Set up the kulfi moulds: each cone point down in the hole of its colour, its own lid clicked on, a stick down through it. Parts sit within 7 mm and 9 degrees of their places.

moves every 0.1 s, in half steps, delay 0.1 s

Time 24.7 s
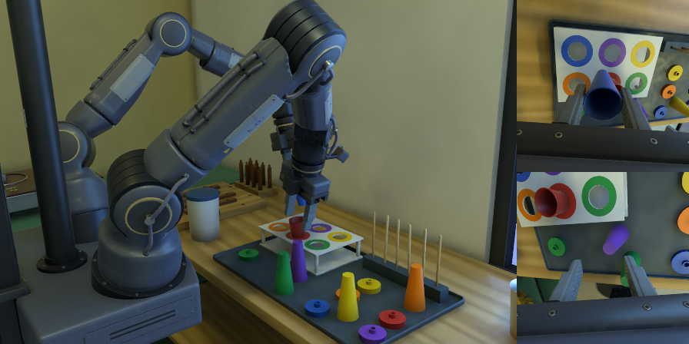C515 R520602523488597522555525420052e518501444 L524593573513597482556478421042e450500559

R497522506470496483500 L507534539528500520500
R499528504475498485500 L507540528522500515500
R499530501486498492500 L502538513510500507500
R497520500493500496500 L499524501
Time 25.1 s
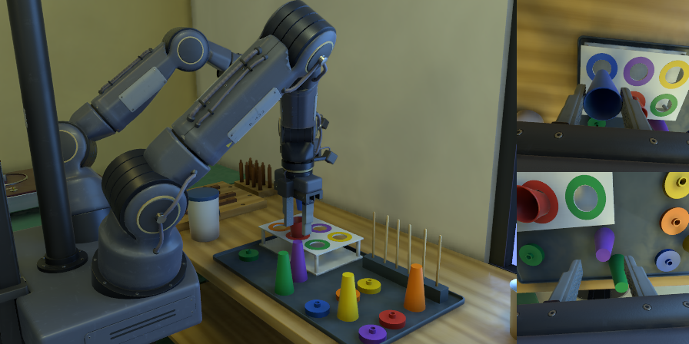C515 R520608524499600502558502419052e516501460 L526601580500600499558499419042e460508553

hold
R497500500501500499500 L497500497
hold
hold
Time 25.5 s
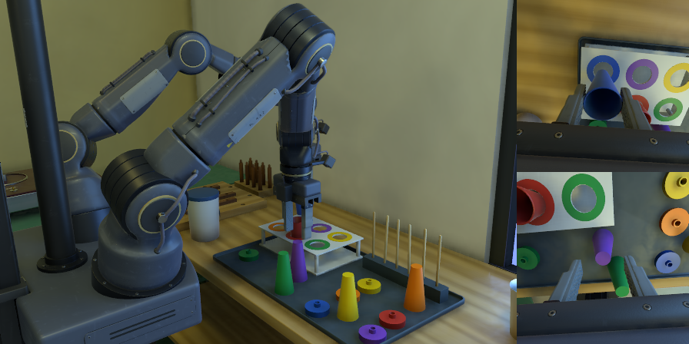C515 R520610524500600500558500419052e516502463 L526603580500600500558500419042e461509553

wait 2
R497512500 L499510499
R499526499 L499524499499500499500
R499542499 L497544500
R499550499 L497556500
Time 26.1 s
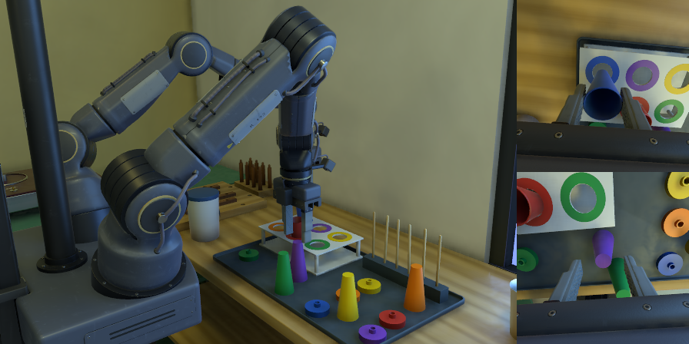C515 R520613524500600500558500419052e517504465 L526606580500600499558499419042e462511553

R496546499 L497552500
R497534500 L499538499
R499516499 L499528499
L497520500
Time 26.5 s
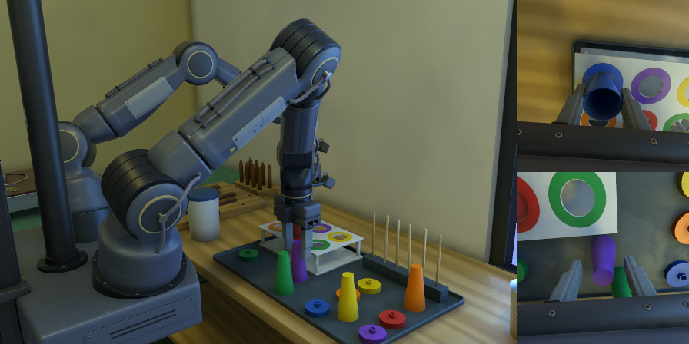C515 R520623524500600500558500419052e520508469 L526617580501600499558499419042e465516554

R499498499 L497510500
hold
hold
R497498500500500500474 L499498499500500500521
hold
